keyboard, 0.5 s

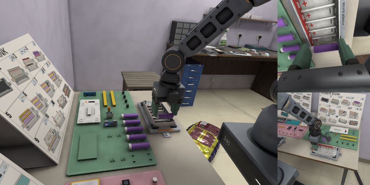R 123 321 523, 0 100 0, 97 0 22, 64. Base. Camera 1192, 4 44 90, 100 -9 0

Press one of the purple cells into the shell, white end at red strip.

> d1 f5 w2 x10
